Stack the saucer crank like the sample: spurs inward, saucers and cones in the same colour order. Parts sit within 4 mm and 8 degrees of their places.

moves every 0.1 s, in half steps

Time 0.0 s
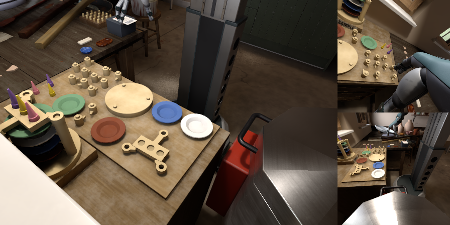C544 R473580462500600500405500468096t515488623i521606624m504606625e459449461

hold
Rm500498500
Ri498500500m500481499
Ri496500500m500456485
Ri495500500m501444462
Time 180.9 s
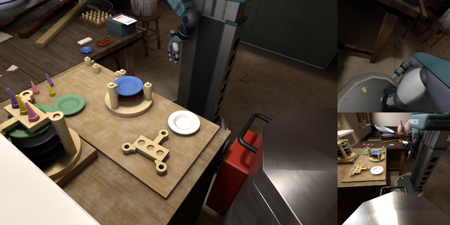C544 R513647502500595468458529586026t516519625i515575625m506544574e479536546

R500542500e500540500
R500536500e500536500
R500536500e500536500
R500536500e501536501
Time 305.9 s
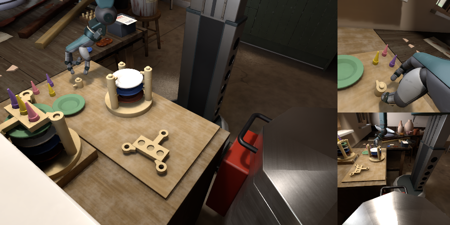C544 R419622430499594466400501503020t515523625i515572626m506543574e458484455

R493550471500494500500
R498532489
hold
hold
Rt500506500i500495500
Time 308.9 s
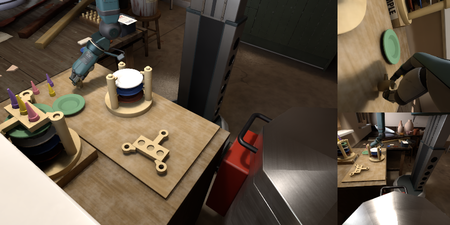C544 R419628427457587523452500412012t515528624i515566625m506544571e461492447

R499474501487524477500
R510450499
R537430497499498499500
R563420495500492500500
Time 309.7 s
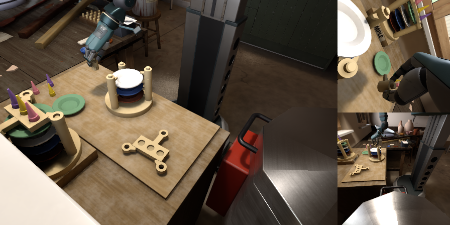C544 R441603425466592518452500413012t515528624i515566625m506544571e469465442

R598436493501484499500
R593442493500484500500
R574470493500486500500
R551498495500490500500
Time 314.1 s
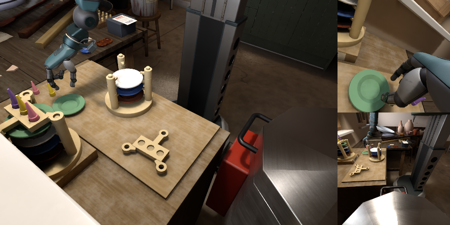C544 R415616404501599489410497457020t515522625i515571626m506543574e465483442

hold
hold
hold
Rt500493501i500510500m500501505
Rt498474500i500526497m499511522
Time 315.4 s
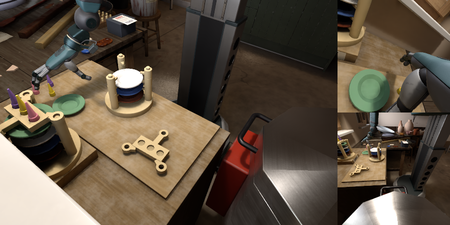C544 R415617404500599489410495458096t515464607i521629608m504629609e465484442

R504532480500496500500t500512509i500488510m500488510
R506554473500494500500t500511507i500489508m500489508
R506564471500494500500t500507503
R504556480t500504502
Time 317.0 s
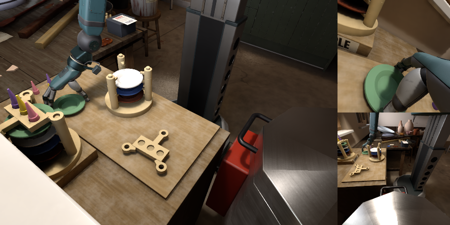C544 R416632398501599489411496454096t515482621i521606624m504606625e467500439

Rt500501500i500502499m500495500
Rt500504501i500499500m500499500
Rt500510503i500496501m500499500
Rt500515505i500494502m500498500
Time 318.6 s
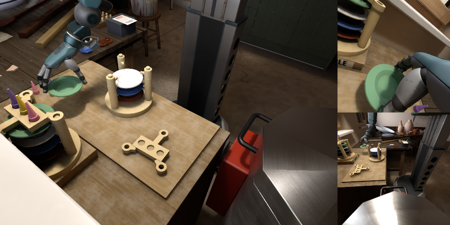C544 R420609399501599488411495454096t515485622i521607623m504605625e467479439

R548392509497502497500
R567402513495502497500
R588426518493502495500t499510503
R602452519492502494500
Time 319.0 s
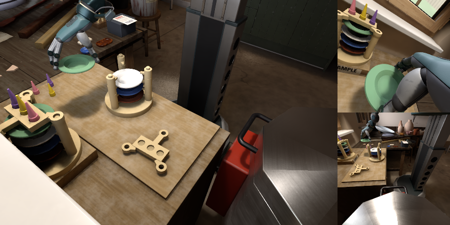C544 R432592401502599484411495455096t515485622i521607623m504605625e474457440

R614476520491502492500
R618492521489500494500
R618500521490498495500
R608502519492498494500
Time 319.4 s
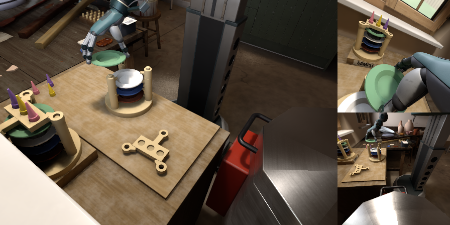C544 R456589406506597477410495456096t515485622i521607623m504605625e480452436

R584508514493498495500
R558512508495498497500
R530508503
R511504501
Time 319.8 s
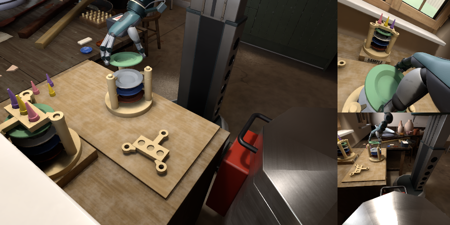C544 R469590408508596473411495455096t515485622i521607623m504605625e482454432

hold
hold
hold
hold
R500518500
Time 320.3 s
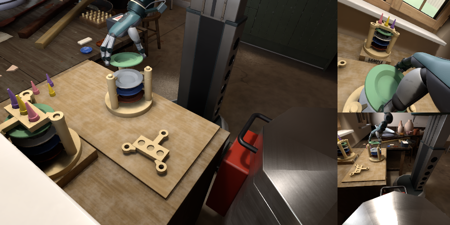C544 R469591408508596473411495455096t515485622i521607623m504605625e482455432

R497536500
R499540501
R499530501
R501524501
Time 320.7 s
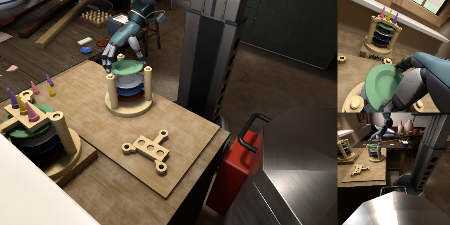C544 R469598408509596474411496455096t515485622i521607623m504605625e480462430

R500522500
R500514500
hold
hold
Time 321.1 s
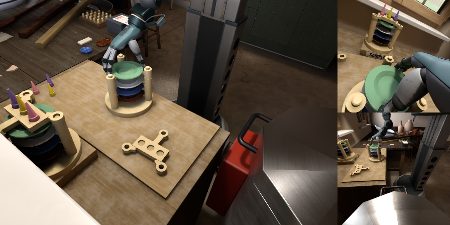C544 R469601408509596474411496455096t515485622i521607623m504604625e479465429

hold
Rt500507503i500495502m500497501
Rt500502501i500498501m500499500
Rt500499499i500501499m500501500
Rt500498499i500503498m500503499
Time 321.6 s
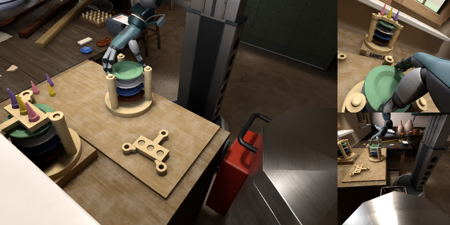C544 R469601408509596474411496455096t515483621i521608623m504605625e480465429

Rt500496497i500505496m500505498
Rt500495497i500507496m500508496
Ri500503499
Rt500499500
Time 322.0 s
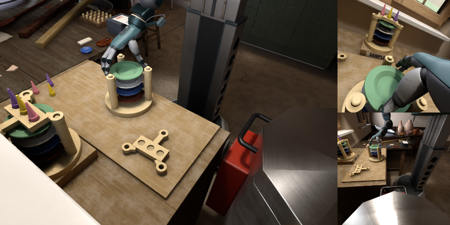C544 R469601408509596474411496455096t515478618i521614619m504612622e479465429

Rt500501500
Rt500503500
R500496500
R500478500
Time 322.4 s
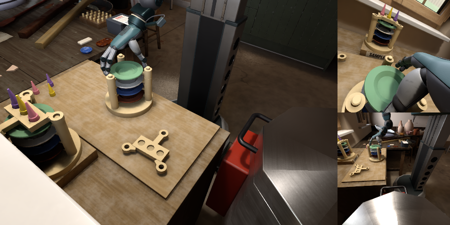C544 R469601408508596474411495455096t515481619i521613620m504613621e480465429

R500456500
R500444500
R500446500
R500466500
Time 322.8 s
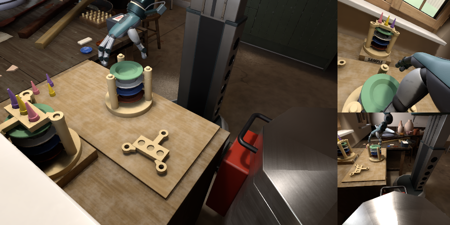C544 R469590408508596474411495455096t515481619i521613620m504613621e482454432

hold
hold
hold
Rm500499500
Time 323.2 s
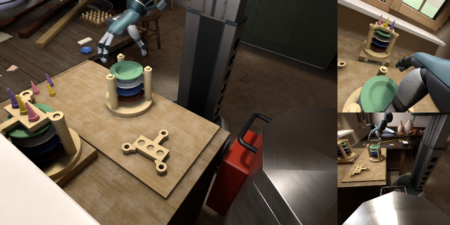C544 R469589408508596474411495455096t515481619i521613620m504613621e483453433

Rt500501501i498498501m500483501
Rt500503503i496496502m500453491
Rt501507504i495494503m501438469
Ri496494502m502449455
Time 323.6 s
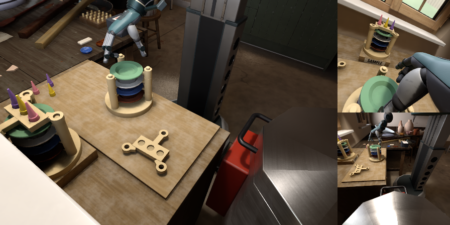C544 R469589408508596474411495455084t515485622i517609623m505559604e483453433

Rt500504502m502474462
Rm501492480
Rm501498493
hold
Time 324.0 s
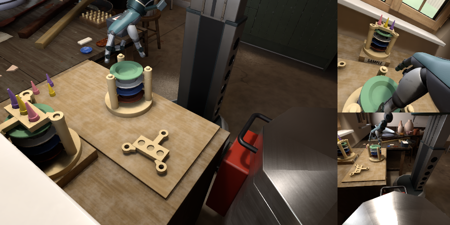C544 R469589408508596474411495455072t515487623i516605623m506544575e483453433

R502500490500498500500t500511502i499482502
R507500472503492500500t500514502i499481502
R513508446506482500500t500513501i500483501
R521524418507474502500t500509500i500495500
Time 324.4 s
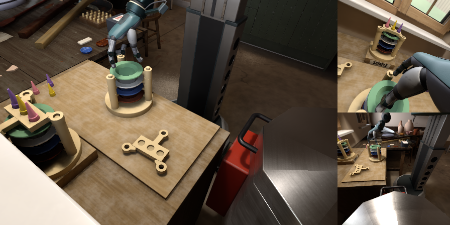C544 R471590400510597477415496447051t515500624i515586625m506544575e486453430

R526538400507470502500i500496500
R529544394508470503500
R531542393508470503500t500501498
R532542391508472503500t500500499i500498500
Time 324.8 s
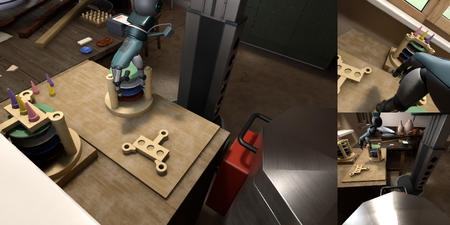C544 R477599379512598486429499430045t515504624i515584625m506544575e493460420

R532544394507472505500t500503500i500494500m500500499
R529550400507474505500t500503500i500499500m499500500
R524554418504480504500t500505500i500501500
R516556449501488501500t500501500i500501500
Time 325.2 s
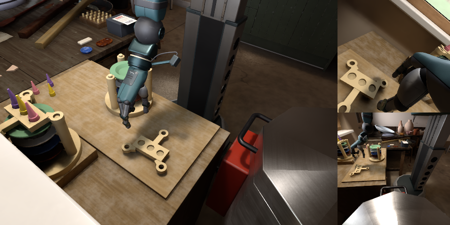C544 R482610360511599492442500419040t515508624i515582625m506544574e500472412

R509546476t500503500i500502500
R503524495500498500500m501500500
hold
hold
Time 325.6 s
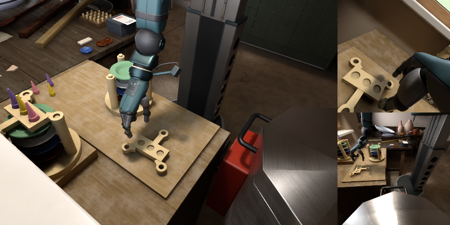C544 R483615358511599493443501418039t515510624i515583625m506544574e501479411

hold
R506514492499498501500
R514532485499496501500
R522552480500494500500
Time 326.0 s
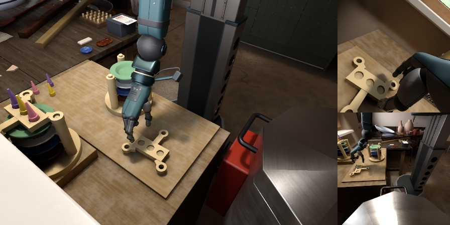C544 R485619356511599493445500417039t515510624i515583625m506544574e502482410

R521562479500494500500
R514554485
R507538493
R503518497
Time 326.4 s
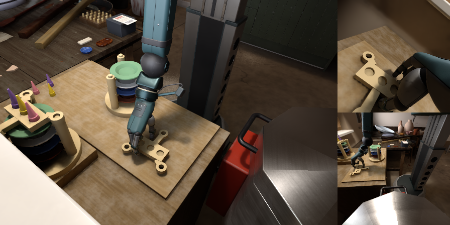C544 R487630354511599493447500415039t515510624i515583625m506544574e504494409

hold
hold
Rt500505500i500495500
hold
Ri500495500
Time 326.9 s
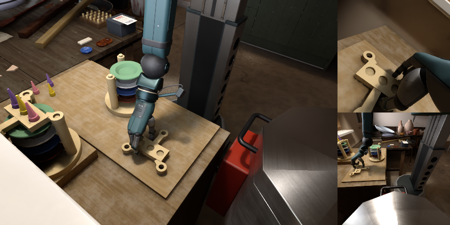C544 R487630353511599493447500415036t515512624i515581625m506544574e504494409

Rt500504500i500495500
Ri500495500
Rt500503500i500495500
Rt500504500i500495500
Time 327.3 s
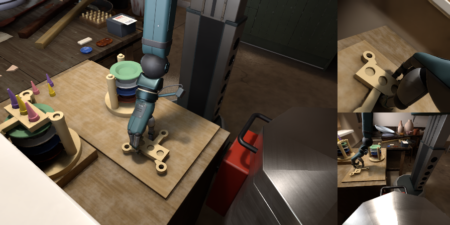C544 R487630353511599493447500416029t515516624i515575625m506544574e504494409

Rt500501500i500499500
Rt501506499i501494499m500500499
Rt501512498i502488498m500500497
Rt501516497i502484497
Rm500500497
Rt501516497i502483496m500500497
Rm500500497
Rm500500497
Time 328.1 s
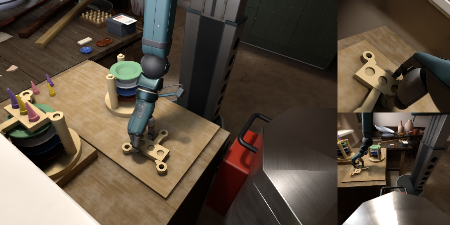C544 R487630353511599493447500416026t515518624i515573625m507544569e504494409

R500500500499502499500m500500497
R500492503496512493500
R498484504490524485500i501484497m500500497
R496472504481536479500
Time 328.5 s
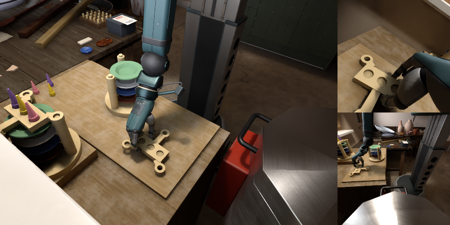C544 R487628354517597486437500423026t515518624i515573625m507544566e504493409

R498468510475542474500m500500497
R510468523475538474500
R524472540477528480500
R543484558487514488500m500501499
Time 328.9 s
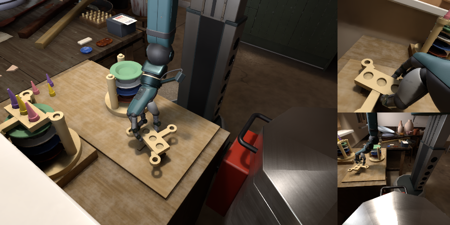C544 R491621359526590465420500440026t515518624i514573625m507544563e503489409

R555494569496502496500
R561500575500494500500
R562502576500492500500
R562506573500492500500
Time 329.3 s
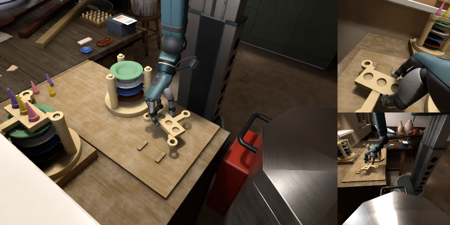C544 R503621375528589465422500438026t515518624i514573625m507545563e506487408

R558514566499494499500
R540534545
R519550521499500499500
R507546505499500499500
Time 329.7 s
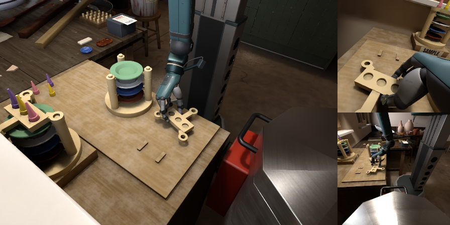C544 R510629383529589465423500436026t515518624i514573625m507545563e509496407

R503530500
R500514500
hold
hold
hold
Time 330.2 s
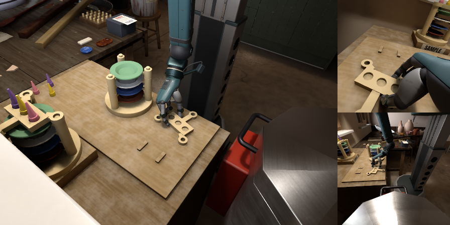C544 R510632383529589464423500436027t515517624i514574626m507545563e509500407

Rt501508499i501492499
Rt500499500i500499500
Rt500498500i500502500
R501500499t500496500i500504500
Rt500492500i500510500m500499503
Ri501509500m500499506
Rt501497500i501505500
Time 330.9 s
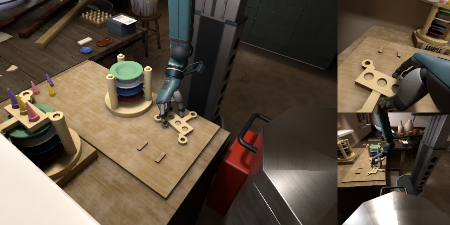C544 R510632383530589464423500436038t514510624i514582626m507544565e509500407

Rm500500506
R500484500m500500506
R500458500501498501500t500501500
R506452500511486509500
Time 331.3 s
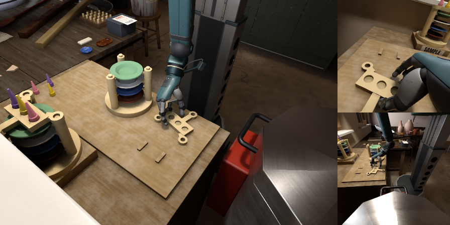C544 R510629383530589464423500436038t515510624i515583626m507543572e509496407

R514470498521466521500
R519488497526452530500t500512500i500489500m500500501
R520496496526446533500
R520498498522444534500t500511500i500489500
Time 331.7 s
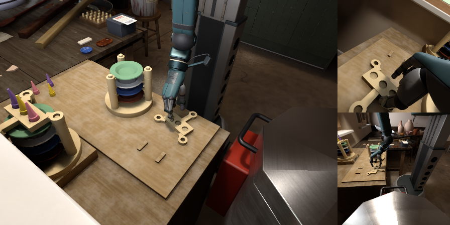C544 R513624383518598488446500416027t515518624i515576626m507543574e512486406

R521498500518442535500t500503499i500496499
R521500500513442536500t500501500i500497500
R521500503509442537500t500501500i500495499
R521500503503442537500t501507499i501490498m500500497
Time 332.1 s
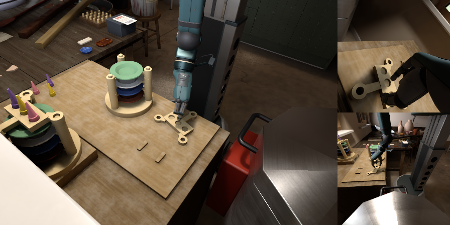C544 R516624384493600501486500401020t515522624i515570625m507543574e517484405

R521500506501444537500t500501500i500498500m499500500
R522502507496444538500i500503500
R522504510493444541500i499506501m500500502
R523504511486448542500
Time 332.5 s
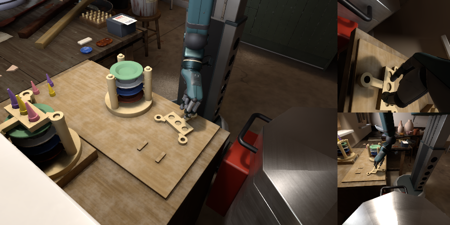C544 R519624385466594491527500404018t515524624i516569625m506543574e523486403

R522504513482450543500
R520506514482456540500
R516506510482468532500
R511502506486480520500
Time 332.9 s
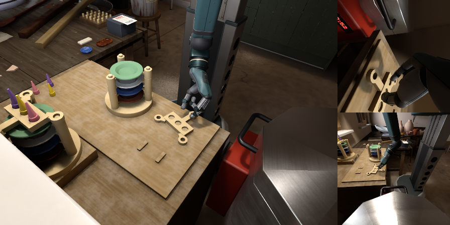C544 R522625386449579466556500417019t515523624i515570625m506543574e528495403

R505500503492490509500
hold
hold
hold
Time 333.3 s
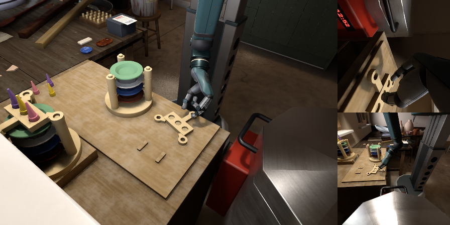C544 R523625387447575461559500419019t515523624i515570625m506543574e529498403

R500520500
R500536500
R500538500
R500528500
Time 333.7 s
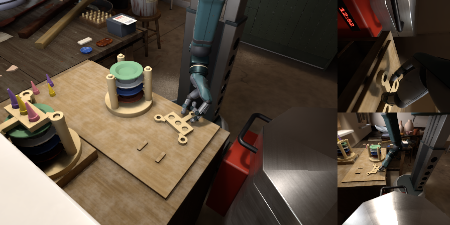C544 R523631387447575461559500419019t515523624i515570625m506543574e529503404

R500516500
hold
hold
Rt500505500i500496500
hold
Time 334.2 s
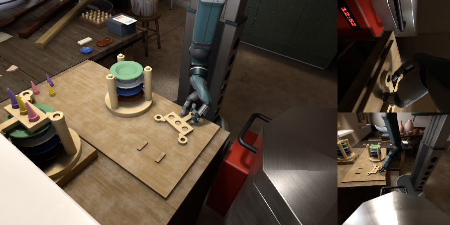C544 R523632387447575461559500419018t515523624i515570625m506543574e529505404

Ri500496500
Rt500504500i500495500
Rt500503500
Rt500503500i500495500
